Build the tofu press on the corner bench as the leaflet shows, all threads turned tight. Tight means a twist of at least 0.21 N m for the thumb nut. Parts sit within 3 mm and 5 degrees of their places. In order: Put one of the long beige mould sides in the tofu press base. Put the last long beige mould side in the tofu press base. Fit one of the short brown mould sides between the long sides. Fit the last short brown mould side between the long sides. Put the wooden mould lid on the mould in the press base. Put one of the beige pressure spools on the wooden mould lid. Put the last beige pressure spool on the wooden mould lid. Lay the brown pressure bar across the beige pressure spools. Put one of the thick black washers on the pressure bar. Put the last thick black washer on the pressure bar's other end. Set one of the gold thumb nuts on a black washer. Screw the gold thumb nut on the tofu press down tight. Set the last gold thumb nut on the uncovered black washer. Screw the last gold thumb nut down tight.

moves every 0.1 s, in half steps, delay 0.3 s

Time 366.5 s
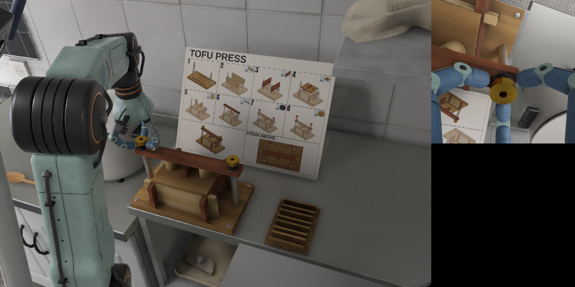C539 R441655445500600500415500552034t500475632i522513633m479512633e440574360

R500500500502390499500
R500500500500390498500
R500500500500390500500
R500500500500398500500
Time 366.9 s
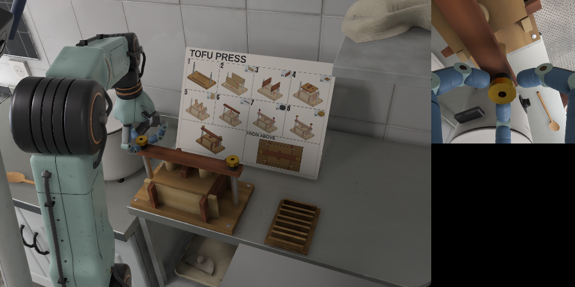C539 R441655445500600501404500473034t500475632i522513633m479512633e440574360

R500500500500420500500
R500500500502446500500
R500500500502472500500
hold
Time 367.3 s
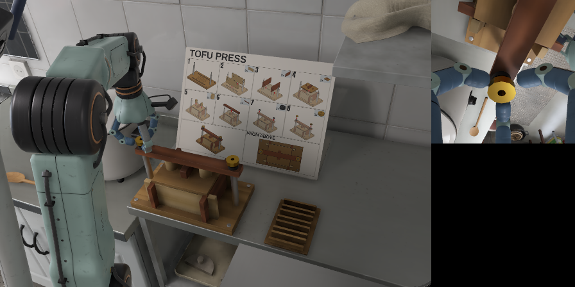C539 R441655445499600500453500412034t500475632i522513633m479512633e440574360

hold
Rt500504500i497498500m503498500
Rt500505500i495497500m504497500
Rm504497500
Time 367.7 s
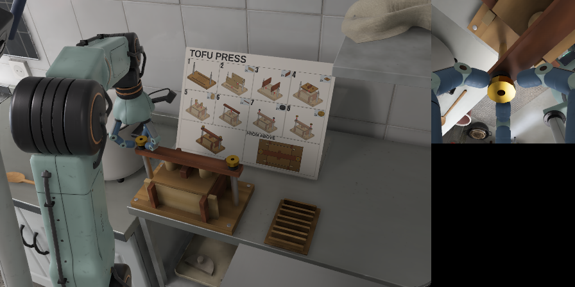C539 R441655445499600501477500403034t500475632i522513633m479512633e440574360

Rt500499500i495497500m504498500
Rt500500499i498499498m502499498
Rt500503497i496498496m505497496
R500500500500502500500t500505497i496498496m505497496
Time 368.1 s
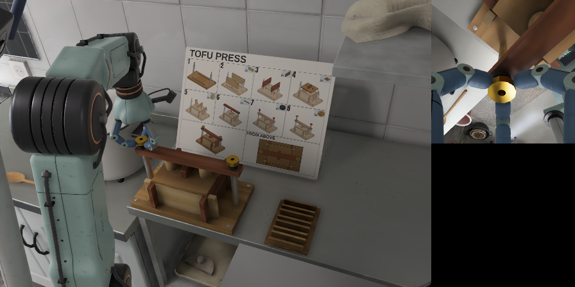C539 R441655445499600501477500403026t500479633i518510633m481511633e440574360

R500500500500520500500t500503499i497498498m504498498
R500498500498542500500m503498498
R500498500498570500500
R500500500500596500500m503497498
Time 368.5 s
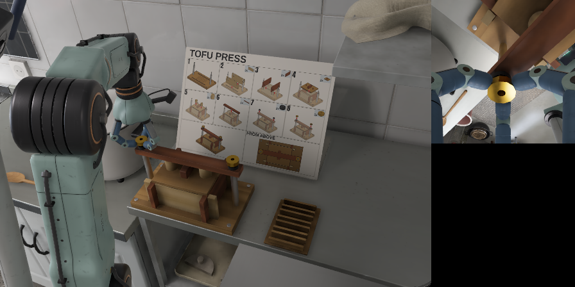C539 R441656445499600500474500403024t500479632i517510632m483510632e440574360

R502500500500608502500
R502500500498610501500t500503498i496498498m504496497
R502500500498612501500t500504498i496497497m505495496
R502500499500612502500
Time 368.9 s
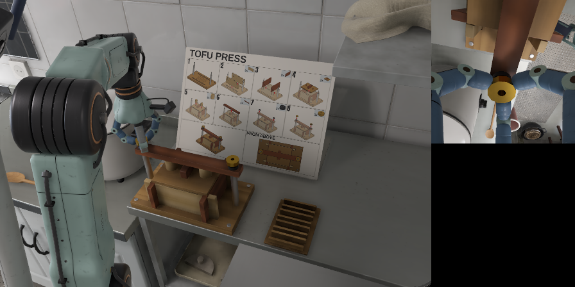C539 R440655445500600501426500433024t500479632i517509632m483510632e440574360

R502498499500610502500i495497497
R502498499498610501500
R502500499498612501500
R502500499498612501500i496496497
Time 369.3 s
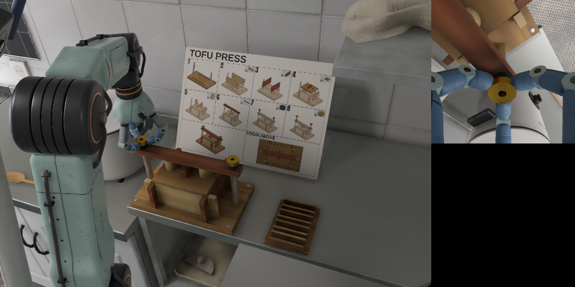C539 R440656446499600501400499509024t500480632i517510632m482511632e440574360

R500498498498612501500
R500498498498610500500
R501500496500610500500
R501500496500610502500
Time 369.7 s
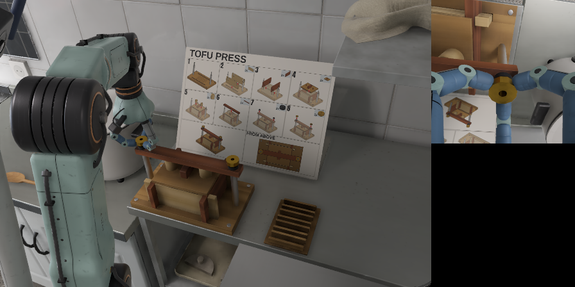C539 R440656446499600500440499580024t500480631i517510632m483511632e440574360

R501498496500612502500
R501498496498612501500m505494497
R501500496500612502500
R500500498500612502500m504494497
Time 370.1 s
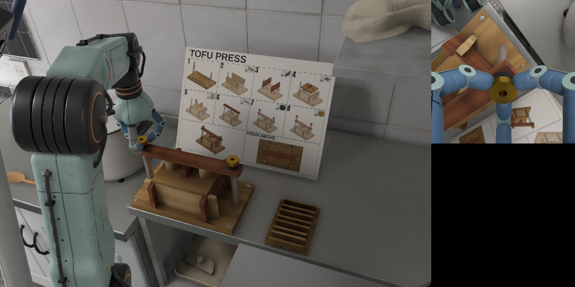C539 R441656446500600500518500598024t500480632i517510632m483511632e440574360

R499498498500612502500
R499500498498610501500
R499500498498612500500
R499498498498610500500
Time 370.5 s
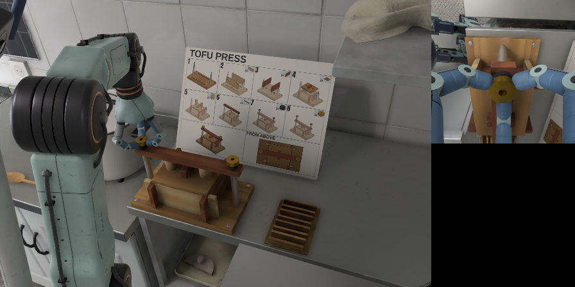C539 R441656446499600500585500553024t500479632i517510632m483510632e440574360

R499498498500612502500
R499500498500610502500
R498500500500610500500
R498498500498610500500
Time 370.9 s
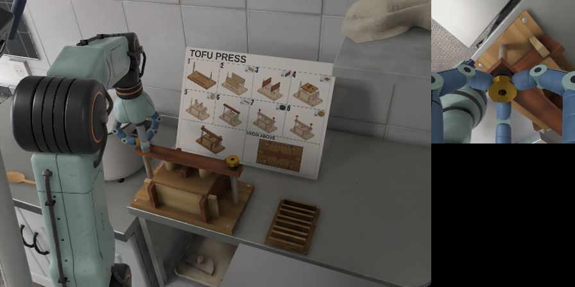C539 R441656446500600500596500473024t500479632i517509632m483510632e440574361

R498498500498592501500
R500500500500570500500
R500500500500540500500t500503498i496499498m502495498
Ri497499498m501496498
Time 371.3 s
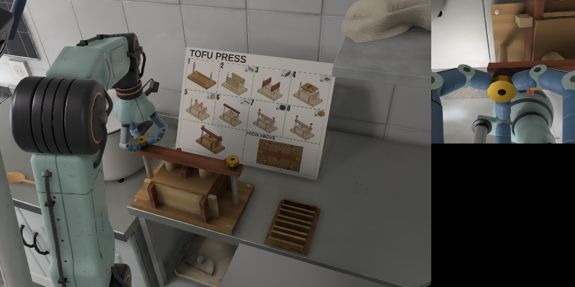C539 R441656445500600500547500412024t500479632i517509632m483510632e440574360

R500498500500502500500
Ri498499499
Rt500502499m502497498
Rt500501499i499499499m501499499
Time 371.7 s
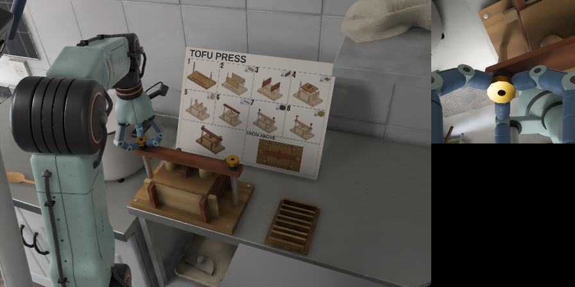C539 R441656445499600500524500403024t500479632i517510632m482509632e440574360

Rt500499500i501500500m499500500
Rt500497500i502501500m497501500
Ri503502500m497501500
Rm498501500
Rm499501500
Ri502501500m499501500
R500502500500498500500m499501500
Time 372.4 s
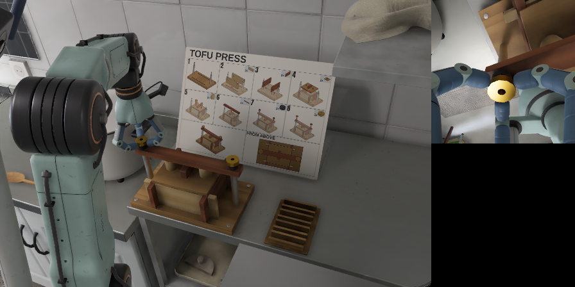C539 R441655445500600500524501403030t500476632i519511632m480510632e440574360

R500502500500482500500m499501501
R500500500500458500500t500500501
R500500500500428500500i500500501
R500500500502404499500
R500500500502394499500
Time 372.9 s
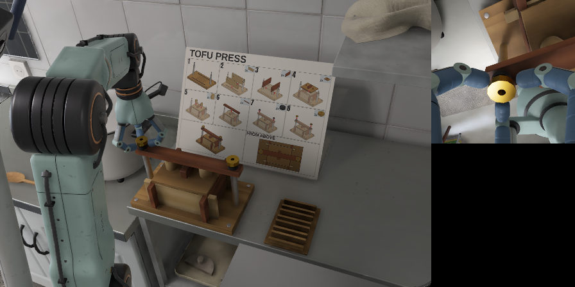C539 R441656445500600500529501404033t500475632i521512632m478512632e440574360

R500500500500390498500
R500500500500390500500
R500500500502388500500
R500500500502388500500
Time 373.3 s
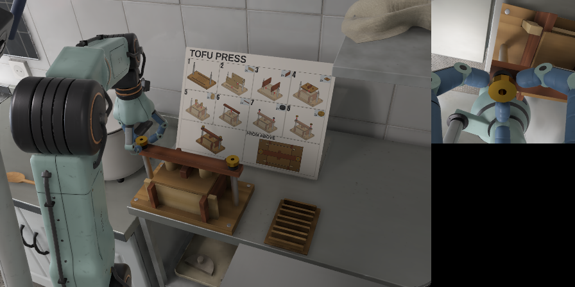C539 R441656445500600501581501441034t500475633i522512633m478512633e440574360

R500500500502388499500
R500500502500390498500
R500500500500390498500
R500500500500390500500
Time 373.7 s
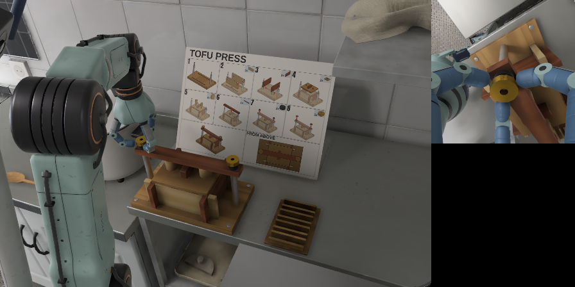C539 R441656445499600500598501521034t500475633i522512633m478512633e440574360

R500500500502390500500
R500500500502388500500
R500500500502388499500
R500500500500390498500
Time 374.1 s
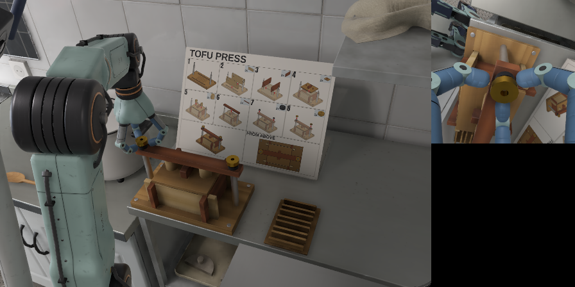C539 R441656445500600500552500585034t500475633i522512633m478512633e440574360

R500500500500388498500
R500500500502390499500
R500500500502390500500
R500500500500390500500
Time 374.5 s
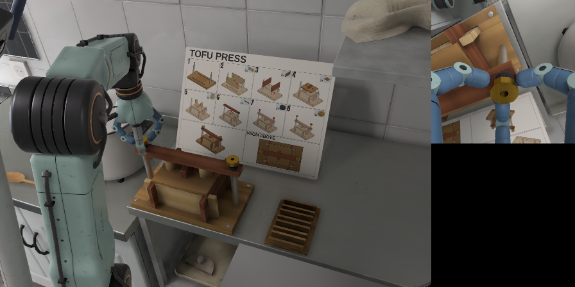C539 R441656445499600500472500596034t500475633i522512633m478512633e440574360

R500500500500388498500
R500500500502388499500
R500500500502390499500
R500500500500390498500
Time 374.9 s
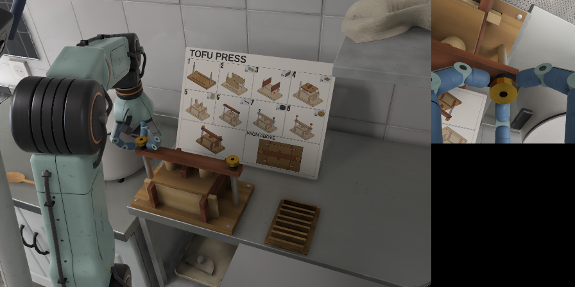C539 R441656445499600500410499544034t500475633i522512633m478512633e440574360

R500500500500390498500
R500500500502390500500
R500500500502390500500
R500500500502406499500
